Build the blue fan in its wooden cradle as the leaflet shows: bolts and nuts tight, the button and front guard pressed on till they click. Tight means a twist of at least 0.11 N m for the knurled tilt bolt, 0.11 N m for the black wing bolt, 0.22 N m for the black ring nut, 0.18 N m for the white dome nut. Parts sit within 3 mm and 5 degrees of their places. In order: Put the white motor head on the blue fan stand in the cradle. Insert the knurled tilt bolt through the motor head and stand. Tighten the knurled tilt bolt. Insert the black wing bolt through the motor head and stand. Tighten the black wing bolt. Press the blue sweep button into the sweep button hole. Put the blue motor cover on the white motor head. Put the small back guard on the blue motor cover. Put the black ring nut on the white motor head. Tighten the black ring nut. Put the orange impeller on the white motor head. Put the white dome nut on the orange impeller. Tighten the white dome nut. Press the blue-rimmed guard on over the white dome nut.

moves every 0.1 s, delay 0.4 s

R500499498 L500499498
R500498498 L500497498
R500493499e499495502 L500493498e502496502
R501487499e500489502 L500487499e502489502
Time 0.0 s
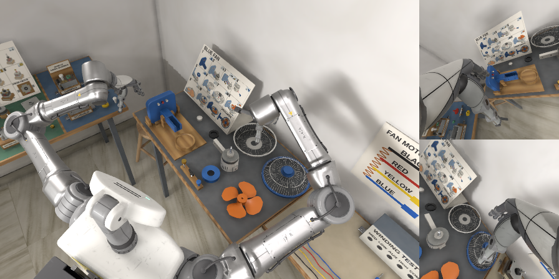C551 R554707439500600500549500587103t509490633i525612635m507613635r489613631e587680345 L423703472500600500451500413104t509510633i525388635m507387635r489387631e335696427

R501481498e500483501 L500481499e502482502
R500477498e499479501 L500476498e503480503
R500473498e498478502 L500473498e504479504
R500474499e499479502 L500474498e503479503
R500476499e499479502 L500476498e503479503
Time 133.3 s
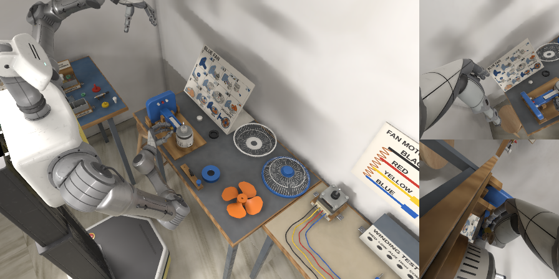C551 R455768490581501559442482580010t517538633i530560634m508568636r489560631e469743370 L430658538500600500418500443104t509510633i525388635m507387635r489387631e332651537

R500497498515501510500t502524490i498491496m500483493
Rt503526488i498491496m500481492
Rt503527487
Rt503528487i498491496m499479491
R500498498500500500500t503529487i498490496r500499500
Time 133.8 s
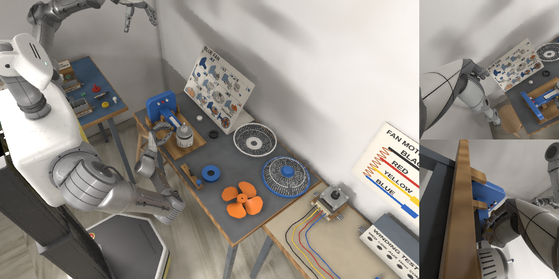C551 R454769491580500560452441565007t517540633i524558633m506570636r489560631e463744376 L429658539500600500418500443104t509510633i525388635m507387635r489387631e332651537

Rt503528488
Rt502529487i498491496
Rt502529487m499478490r500499500
R500499499500500500500t502528487
Rt502528487
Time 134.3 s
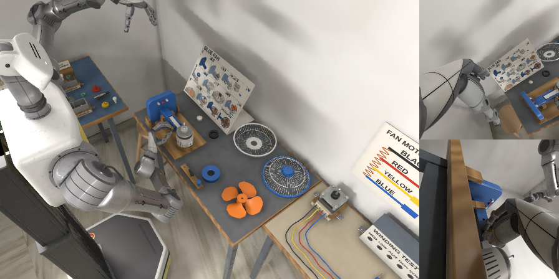C551 R454769491580500560452439563007t517540633i524557633m507570636r489559631e463744376 L430658539500600500418500443104t509510633i525388635m507387635r489387631e332651537

Rt502529487
Rt502529487
Rt502528487
R500498498t501516494i499496498m499487495
R501496497498501499500t500502500i500499500m500499500
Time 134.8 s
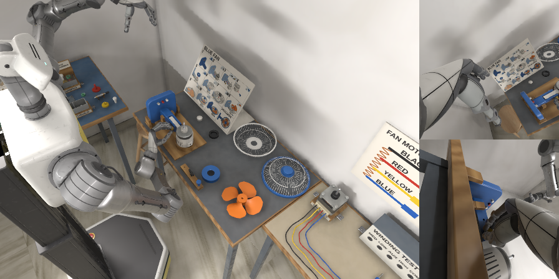C551 R454769491580499560452439563007t517540633i524557633m507570636r489558631e463744377 L430658538500600500418500443104t509510633i525388635m507387635r489387631e332651537

R502496496489501493500t500499500i500501500m500501500r500501500
R502496497472501481500
R502497497460501471500t500500499i499500499m500500499r500502500e517498478
R501496497457499468500t500500499i499500499m500501500r500502500e518493490
R500496499457499469500t500498499i499502499m500505500r500505500e522485509
R499497500456500469500t499492500i500508500m500508500r500511500e519482523
R499499499455500468500t498490500i500510500m500507499r500511500
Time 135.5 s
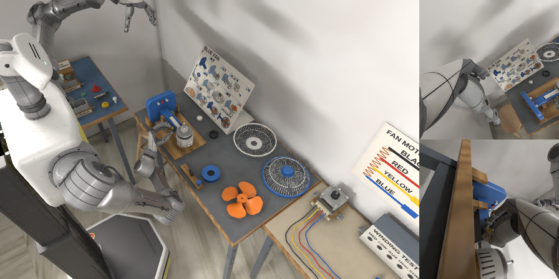C551 R454769491581501558445467577012t516537634i525560634m507571636r489559631e468743370 L429658539500600500418500443104t509510633i525388635m507387635r489387631e332651537

R498499499454500468500t499492501i499510501m499506500r500510500
R498500499453500468500t499497501i500505501m499502500
R498500499452501467500t500501501i500500501m499499500
R498499499452501467500t500503500i500499500m500498500r500498500
R498499498452502467500t501506500i500496500m500495500r500494500
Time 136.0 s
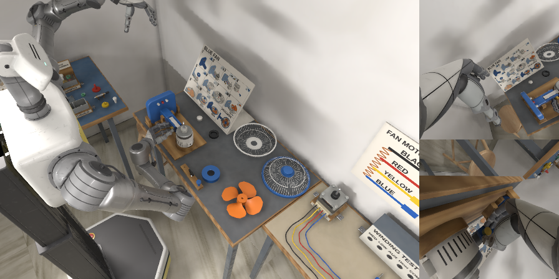C551 R455768491581499558453559566030t515528633i525572634m507578635r489571631e474736380 L430658538500600500418500443104t509510633i525388635m507387635r489387631e332651537

R499498498457502470500t501508500i500493500m500492500r500490500
R499498499472502480500t502510500i500490500m500490500r500490500
R499498499487502491500t500498500i500492500m500489500r500495500
R500499498498502499500i500494500m500495500r500497500
R501499498507501505500i500499500m500495500
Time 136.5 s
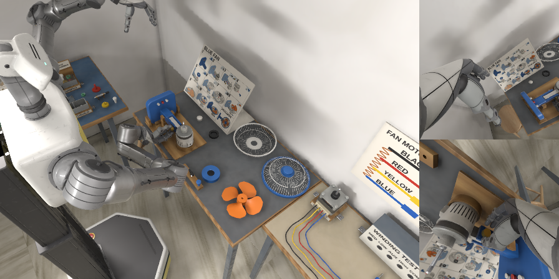C551 R455768491581500559505600493028t515530634i525573635m506575635r489570631e464727405 L430658539500600500418500443104t509510633i525388635m507387635r489387631e332651537

R500499499523500517500t501506499i500497499m500500499r500496500
R500499499539500528500t501511498i499496498m500499499r500497500
R500499498546500533500t501511498i499495498
R500499498548500534500t501510498i499495498
R500499498549499534500t501509498m500498499
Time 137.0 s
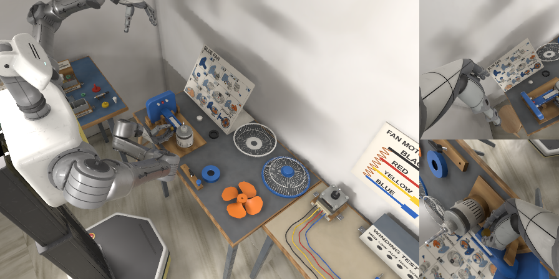C551 R455768491582500558513598482019t515529634i525565636m506564636r489562631e464727404 L430658538500600500418500443104t509510633i525388635m507387635r489387631e332651537

R500498499549499533500t500508498m500496499
R499498499547499532500t500507498m500495498e500518456
R499498499545498530500t500506498m500496498
R499499498544498529500t500506498i499497499
R500500498543498529500t500506498
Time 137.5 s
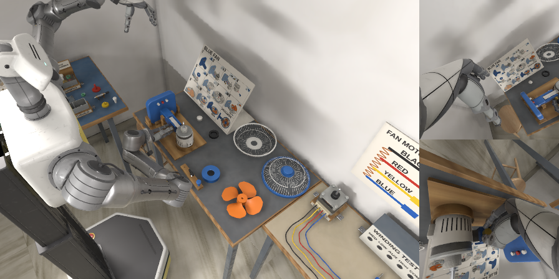C551 R455768490582502557459571558014t516535634i525563635m506567636r489560631e472738379 L430658538500600500418500443104t509510633i525388635m507387635r489387631e332651537

R500500498544499530500t499505499m500491497
R500499499546499531500t499504499i500499500m500492497
R500498498537499524500t499503499
R500497498519499512500t499504499
R500498497506500503500t499505499i499497499m499492497
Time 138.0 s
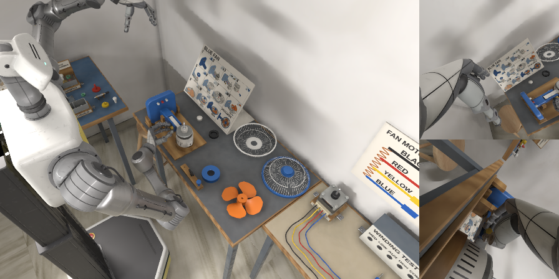C551 R455768491581502558443483581012t516537633i525562634m507570636r489560631e468743370 L429658539500600500418500443104t509510633i525388635m507387635r489387631e332651537

Rt499506499
R500499498500500500500t499506499
Rt499505499
Rt499506499
Rt499506499
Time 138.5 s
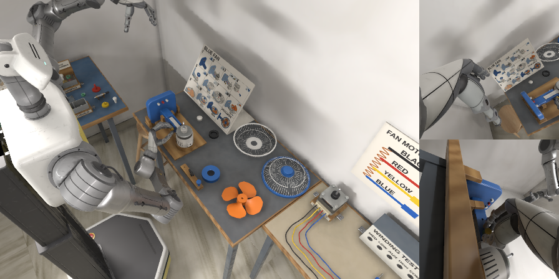C551 R454768491581500559453439564014t516535634i526564635m507567635r489560631e463744375 L430658538500600500418500443104t509510633i525388635m507387635r489387631e332651537

Rt499506498
Rt500503499i499498499m500496499
Rt500500499i500499500m500499500
Rt500499500i500501500m500501500r500501500
hold
Rt500499501i500501500m500501500r500502500
R500499499t500499500i500501500m500501500r500502500
Rt499496500i500504500m500505500r500505500
Rt499495500i499509500m500506500r500509500
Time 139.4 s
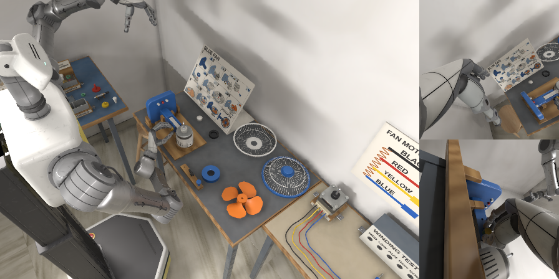C551 R454768491580501559454439564017t516533634i526566636m506568635r489560631e463744375 L430658538500600500418500443104t509510633i525388635m507387635r489387631e332651537

Rm500504500r500511500
Ri499504500r500509500
hold
Ri500499500
R500499499493500494500
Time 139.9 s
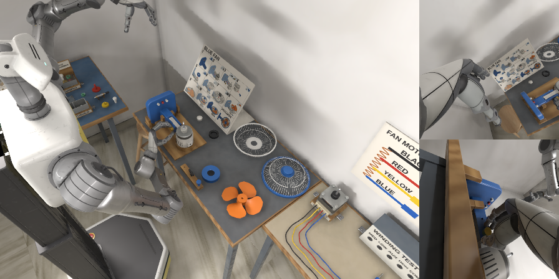C551 R455768491581501559453439564029t515529634i525574636m506574635r489570631e463744375 L430658538500600500418500443104t509510633i525388635m507387635r489387631e332651537

R500499499477501483500
R501498498465501475500
R500498497461500472500e510500481
R500498498466498475500t501504500i500496500m500497500r500497500e508498491
R499499499479498485500t501507500i500492500m500493500r500494500
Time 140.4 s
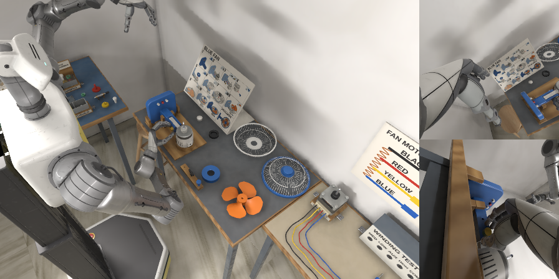C551 R455768491581501558448454572030t515528634i525574636m506574635r489574631e465744373 L429658539500600500418500443104t509510633i525388635m507387635r489387631e332651537

R499499499491499494500t502510500i500490500m500490500r500491500
R499499499497500498500t501505500m500495500r500490500
R500498499t500501500m500499500r500495500
R500498499502501501500t501514495i499493497m500496498r500495500
R500499499505500503500t503529489i498485494m500492496
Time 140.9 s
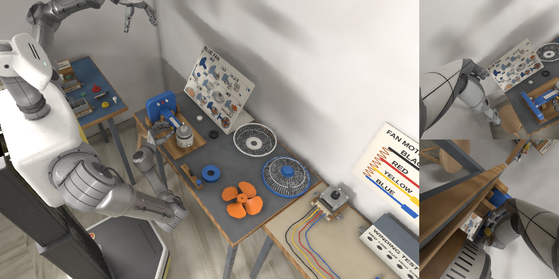C551 R455768491581501559441510580017t516533635i525567636m506568636r489569631e468744367 L430658538500600500418500443104t509510633i525388635m507387635r489387631e332651537

R500499499505500504500t504532486i497483492m500490495
R500499499507500505500t503528489i497485494m499491496
R500499499513500509500t504532486i497481492m499488495r500499500
R500498499518500513500t504535483i497479491m499487494
R500498499521500515500t504535483e500497511
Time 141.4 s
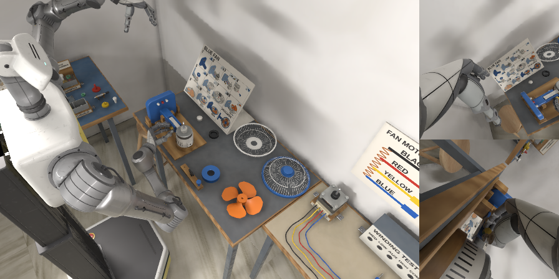C551 R455768491581501559441506581013t516536634i525564635m507567635r489561631e468744367 L430658538500600500418500443104t509510633i525388635m507387635r489387631e332651537

R499498499521500515500t503529487i497483493m500488495
R499498499522500515500t503532485i497482492m500485494
R499498498521500515500t502528488i497486494m500486494
R499498498521500515500t503531486i497485494m499484494
R500498498518501513500t502526489i497488495m499484493
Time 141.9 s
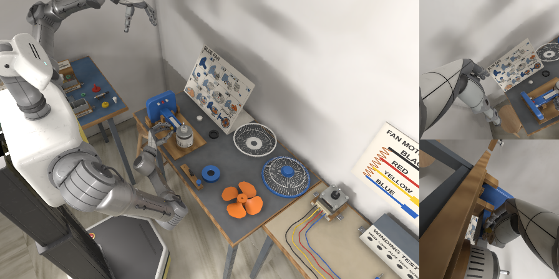C551 R455768491581501559444470577011t517538633i525562635m506568636r489560631e468743370 L430658539500600500418500443104t509510633i525388635m507387635r489387631e332651537

R500497497511501507500t502529487i497487495m499483493
Rt503531486i497488495m500481492
Rt503531485
Rt502531485i498487494m499480491r500499500
R500499498500500500500t502530486m498479491r500498500
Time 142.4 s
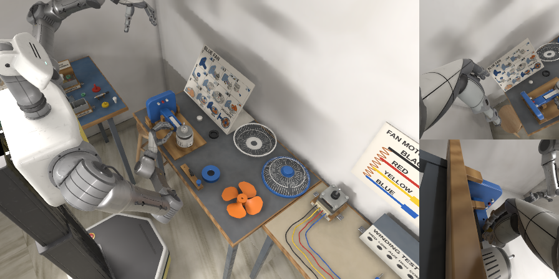C551 R454769491580500560454436562008t517540633i524558634m506570636r489560631e462744376 L429658539500600500418500443104t509510633i525388635m507387635r489387631e332650537

Rt502530486i498488495
Rt502530486i498490496
Rt502531486m499479490
R500499499500500500500t502530486m499478490
Rt502530486
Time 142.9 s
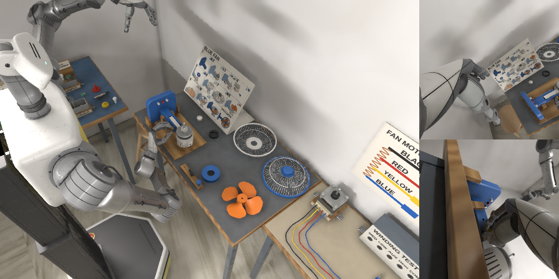C551 R454769491580500560454436561006t517540633i525556633m507570636r489558631e462744376 L430658538500600500418500443104t509510633i525388635m507387635r489387631e332650537

Rt502530486i498493497
Rt502531486m499477490
R500498498t501525489i499495498m500481492
R500497497t500510497i500498500m501493498
R501495495500501501500t500499500i500501500m501500500
Rt500499500i500501500r500501500
R501496496501501500500i500501499m500500499r500502500
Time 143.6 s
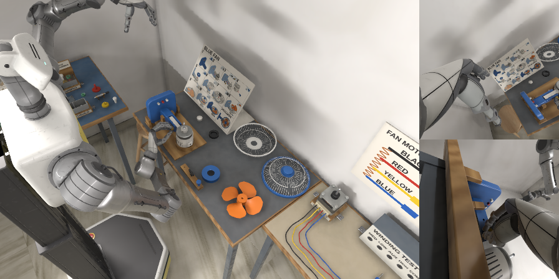C551 R454769491580500560454436562004t517541633i524554633m505570637r489558631e462744377 L430658538500600500418500443104t509510633i525388635m507387635r489387631e332651537

Rt500499499i500501499m500500499
Rt500497499i500502499m500501499r500503500
Rt499492500i501510501m500504499r500508500
Rt498490501i499517501m500506498r500510500
Ri499519502r500511500
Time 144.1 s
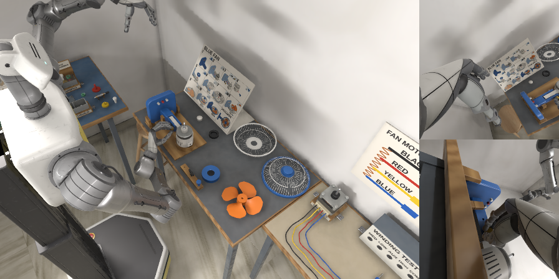C551 R454769491580500559454436562010t517539633i526557633m506573637r489559631e462744376 L429658539500600500418500443104t509510633i525388635m507387635r489387631e332650537

Ri498513501m500500499r500508500
Ri499502501m500497500
Ri500497501m500496501
Rm500496501
Ri500498500
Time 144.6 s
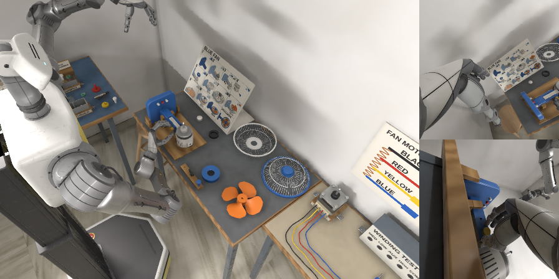C551 R454768490581500559455436562033t515529634i525577635m506579635r489572631e462744375 L430658538500600500418500443104t509510633i525388635m507387635r489387631e332650537

Ri500499500
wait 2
R498499498t500498501i500502500m500502500r500502500
R492499493t499495501i500505500m500505500r500505500
R485497488
R479493483
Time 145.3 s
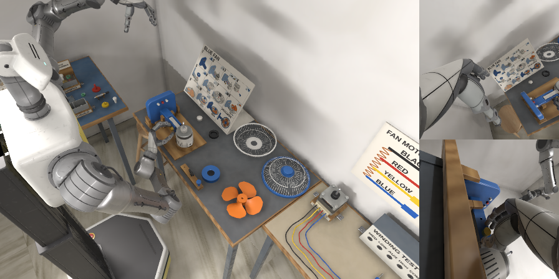C551 R454768490581500559455436562029t515528634i525574636m506574636r489574631e462744376 L430658538500600500418500443104t509510633i525388635m507387635r489387631e332651537

R476490482
R480491485
R487493490
R495496495
R498498497
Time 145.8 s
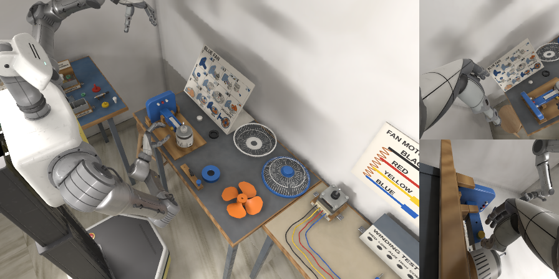C551 R446766485581500559455436562039t514523635i525579636m506578636r489579631e460747371 L430658538500600500418500443104t509510633i525388635m507387635r489387631e332651537

hold
hold
R500499499
Rt499497500i499504501m500497498r500499500
Rt498487501i498515502m499482487r499488495
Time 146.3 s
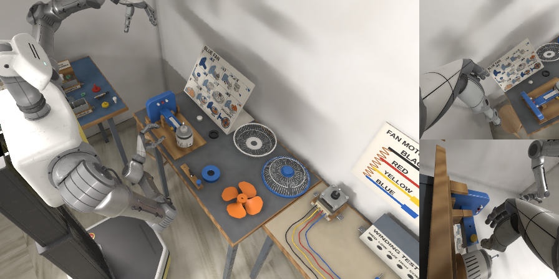C551 R443764482581500559455436562039t514523635i525579636m506579636r489579631e459747369 L430658538500600500418500443104t509510633i525388635m507387635r489387631e332651537

Rt496476501i495525501m499473469r499471478
Rt495472499i494527498m500474453r500466456
Rt497479497i494518496m501487460r502478452
Ri498508497r501493465
Ri498503499m501500492r501500487
Ri499503499r500500494
R500498498500500501500t501503501i499500500r500501497
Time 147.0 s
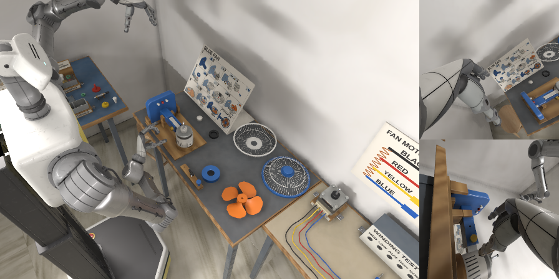C551 R443764482581500559455436562064t510497635i519608636m506548594r488545597e459747369 L430658538500600500418500443104t509510633i525388635m507387635r489387631e332651537

R503495489499501506500t501507501i499495501
R505492479498503512500t502510501i500491501
R507488471497504521500t502510500i500490500
R509485468497506528500t501509499i500490499
R511485467497507532500t502509500i500491500e489508461
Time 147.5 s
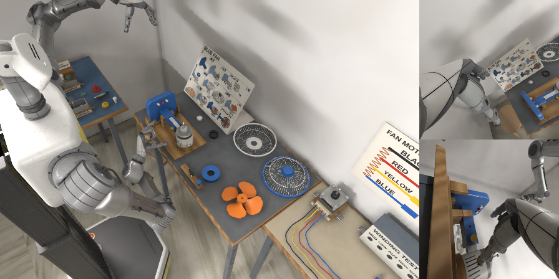C551 R443764482581501559456435562071t509491633i516610635m507547580r489543572e459748367 L430658538500600500418500443104t509510633i525388635m507387635r489387631e332651537

R511486469496507532500t502510500i500490500e487506464
R514487469496507532500t502511500i500490500e486505466
R519488468496508532500t502510500i500489500e487503467
R527491464495510529500t502510500i500489500e490501469
R534493462493512526500t501509500i500489500e494499474
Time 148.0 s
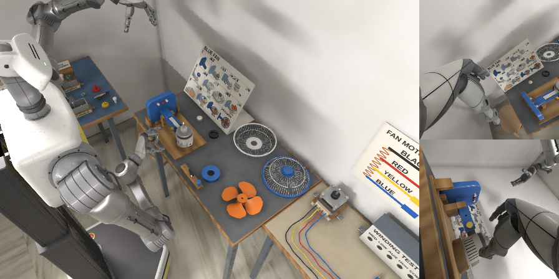C551 R448760467576541551493428569047t511507634i516594636m507547580r489544571e456751347 L429658538500600500418500443104t509510633i525388635m507387635r489387631e332651537

R536496466491514525500t501507500i500494500e494501487
R536499473489515526500t501507500i500494500e494502502
R536501478487516527500t500506499i501489498m500500499r500500499e497503514
R537502480487517527500t500498500i500498500m500500501r500499500e501502521
R538503480488516525500t500499500i500501500m500500501r500499500
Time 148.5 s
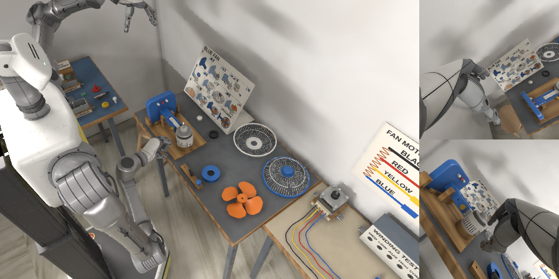C551 R460757449550580534540444573023t514522634i516577636m507547580r489544571e452752332 L430658538500600500418500443104t509510633i525388635m507387635r489387631e332651537

R538504479489514523500t500502500i500499500m500500501r500500501
R529502482492509516500t501519496i502482495m500500497r500501498
R519501487495505508500t500501500i499501500m500500499r500501500
R509500493498503503500t500498501
Rm500500502
